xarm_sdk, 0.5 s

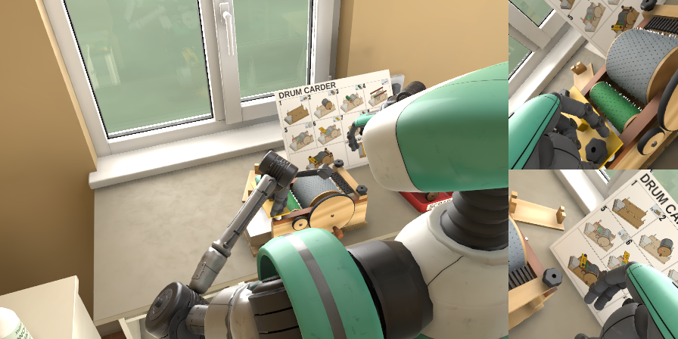R 597 -236 1013, -1 0 -100, 90 44 -1, 36, tips 15 22 125, 24 72 125, 6 73 125, -10 40 66, -21 39 60. L 476 74 990, 0 3 -100, -97 26 1, 8, tips -1 -30 124, 31 -63 125, 6 -44 70, -10 -42 62, -21 -40 56. Base. Camera -215 331 1655, 77 -22 -59, -31 -95 -5
right.set_servo_cartesian([596.9, -235.6, 1012.8, -179.3, -0.3, 115.8])
right.set_gripper_position(316)
right.move_thumb(15.2, 21.6, 124.7)
right.move_index(23.8, 72.0, 125.2)
right.move_middle(6.3, 72.7, 125.3)
right.move_ring(-9.6, 39.9, 65.9)
right.move_little(-20.9, 38.7, 59.7)
left.set_servo_cartesian([476.0, 73.9, 990.4, 179.7, 1.7, -105.1])
left.set_gripper_position(73)
left.move_thumb(-0.9, -30.3, 124.5)
left.move_index(31.1, -62.9, 125.2)
left.move_middle(6.4, -44.2, 69.5)
left.move_ring(-9.7, -42.2, 61.8)
left.move_little(-21.4, -40.2, 55.7)
base.move(0.0, 0.0, 0.0)

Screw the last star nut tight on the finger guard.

right.set_servo_cartesian([596.5, -235.7, 1012.8, -179.3, -0.3, 115.8])
right.set_gripper_position(319)
right.move_thumb(15.2, 21.7, 124.7)
right.move_index(23.8, 72.3, 125.4)
right.move_middle(6.9, 72.9, 125.5)
right.move_ring(-9.7, 39.8, 65.8)
right.move_little(-20.7, 38.7, 59.8)
left.set_servo_cartesian([475.6, 73.6, 990.5, 179.7, 1.7, -105.1])
left.set_gripper_position(60)
left.move_thumb(16.7, -33.2, 123.2)
left.move_index(15.1, -60.2, 123.8)
left.move_middle(6.4, -44.4, 68.9)
left.move_ring(-9.8, -42.2, 62.0)
left.move_little(-20.7, -40.3, 54.9)
base.move(-0.2, -0.1, 0.0)
